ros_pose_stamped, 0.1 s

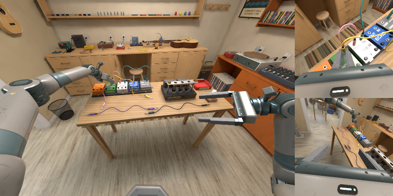R 458 -250 239, 35 84 -42, 94 -32 13, 128. L 915 344 91, 62 -27 -73, -40 -92 0, 14. Camera 134 0 581, 75 2 -66, 2 -100 0
right_pose: {position: {x: 0.4584, y: -0.2497, z: 0.2395}, orientation: {x: -0.664, y: -0.519, z: -0.469, w: 0.266}}
right_gripper: {position: 0.1280}
left_pose: {position: {x: 0.9149, y: 0.3442, z: 0.0910}, orientation: {x: 0.912, y: -0.189, z: 0.357, w: 0.072}}
left_gripper: {position: 0.0137}

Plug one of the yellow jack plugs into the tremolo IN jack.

right_pose: {position: {x: 0.4608, y: -0.2492, z: 0.2389}, orientation: {x: -0.664, y: -0.519, z: -0.468, w: 0.266}}
left_pose: {position: {x: 0.9146, y: 0.3434, z: 0.0730}, orientation: {x: 0.918, y: -0.192, z: 0.339, w: 0.071}}
left_gripper: {position: 0.0004}
